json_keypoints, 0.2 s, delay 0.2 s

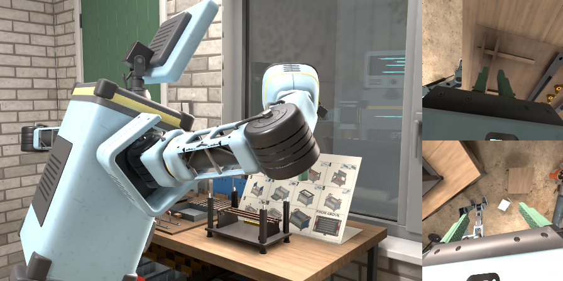R 330 -340 305, 1 0 -100, 0 -100 0, 110. L 173 626 69, 0 -1 -100, 94 33 0, 22. Base. Camera -263 -1110 482, 46 88 -11, 89 -46 0
{"right": {"points": [328.6, -340.1, 425.2, 329.6, -275.3, 305.1, 329.7, -405.3, 305.3]}, "left": {"points": [172.6, 627.2, 189.0, 192.9, 632.8, 69.0, 153.1, 619.0, 69.0]}, "base": [0.0, 0.0, 0.000]}

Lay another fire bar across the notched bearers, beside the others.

{"right": {"points": [328.7, -340.2, 425.1, 329.7, -275.4, 305.0, 329.8, -405.4, 305.2]}, "left": {"points": [179.8, 609.9, 153.0, 199.0, 615.9, 32.8, 159.3, 602.0, 33.1]}, "base": [-0.2, 0.0, 0.000]}
